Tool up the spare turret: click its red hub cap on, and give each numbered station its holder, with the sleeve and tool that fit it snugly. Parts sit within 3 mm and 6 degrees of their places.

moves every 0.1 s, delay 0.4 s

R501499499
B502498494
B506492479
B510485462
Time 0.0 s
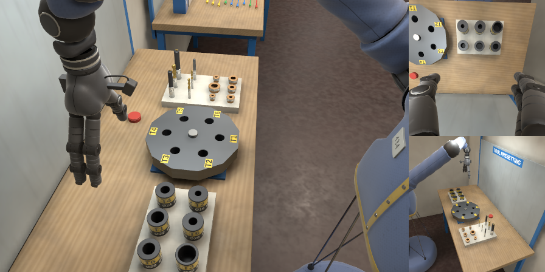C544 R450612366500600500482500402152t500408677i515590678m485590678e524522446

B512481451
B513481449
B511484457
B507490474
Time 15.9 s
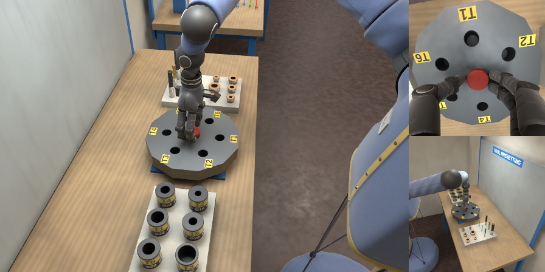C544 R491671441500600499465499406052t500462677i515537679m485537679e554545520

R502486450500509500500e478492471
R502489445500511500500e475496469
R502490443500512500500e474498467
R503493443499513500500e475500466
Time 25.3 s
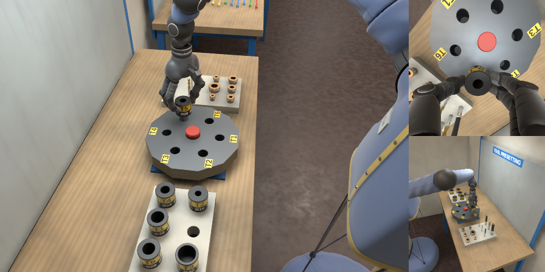C544 R484662461498600498418498443044t500466676i515533678m485533678e565541526

R501502499e498507502
R501499498e499504501
Re500502500
hold
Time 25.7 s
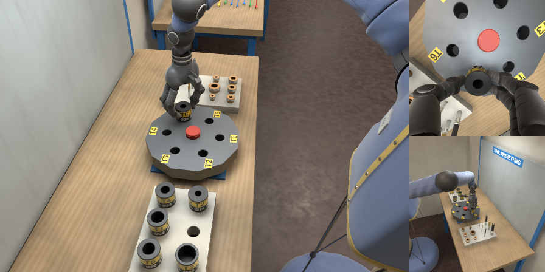C544 R483667461499600499418498443044t500466676i515533678m485533678e563544526

hold
R501499498t500513497i500490498m500490498
Rt500501500i500499500m500499500
Rt500499500i500502500m500502500
Rt500498500i500503500m500503500
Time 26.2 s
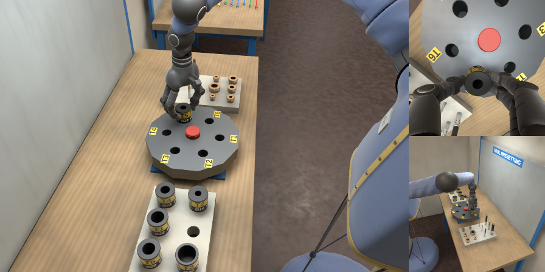C544 R484668461498600499418498443044t500466676i515533678m485533678e563544527

Rt500497500i500504500m500503500
Rm500503500
Rt500498500
hold
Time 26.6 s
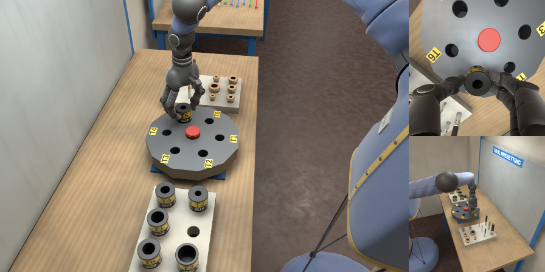C544 R484668461498600498418498443049t500464677i515535678m485535678e563544527

Rt500499500
R500499499
Rt500499500
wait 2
R501488499t500497500i500503500m500503500
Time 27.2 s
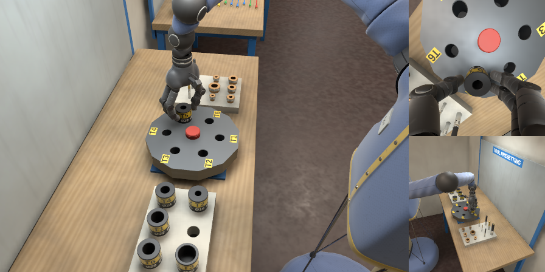C544 R484668461498600498418498443054t500461677i515538678m485538678e563544527

R501479498
R500473493i500503500m500503500e503486494
R499475485
R497478472
R496483460
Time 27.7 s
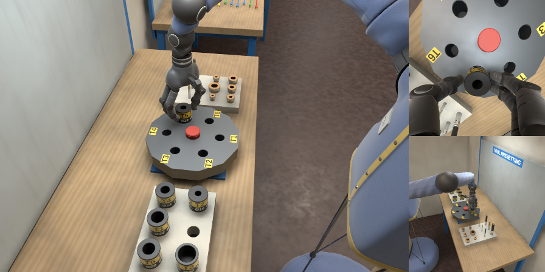C544 R483666461498600498418497443057t500459677i515539678m485539678e564543527

R495489451e475492472
R494492447e473493469
R494494444e472496468
R495497444e471500468
